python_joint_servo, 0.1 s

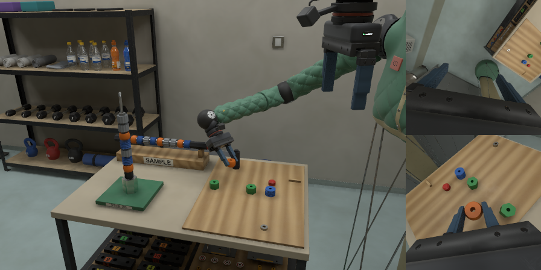R joints 36 47 -50 95 -79 89 -91, 666 -235 878, -41 57 -71, 81 58 0, 38. L joints 142 76 -124 122 108 -98 44, 573 445 1344, 0 0 -100, 0 -100 0, 110. Torso joints 811. Base. Camera 861 1014 1503, -6 -93 -37, -100 7 -2
right.servo_j([0.635, 0.821, -0.869, 1.654, -1.378, 1.554, -1.588])
right.gripper.move(0.038)
left.servo_j([2.471, 1.331, -2.157, 2.137, 1.889, -1.712, 0.769])
left.gripper.move(0.110)
torso.move(0.811)
base.move(0.000, 0.000, 0.000)

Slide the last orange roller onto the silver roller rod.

right.servo_j([0.669, 0.816, -0.824, 1.643, -1.362, 1.510, -1.465])
right.gripper.move(0.026)
left.servo_j([2.471, 1.330, -2.157, 2.136, 1.889, -1.712, 0.769])
